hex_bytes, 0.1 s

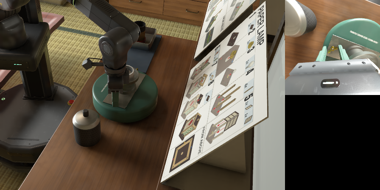R -54 767 809, 0 100 0, -8 0 100, 39. Camera 849, 3 68 74, 100 -5 0

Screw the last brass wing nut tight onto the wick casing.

8037FD7FF7FC80267FC88
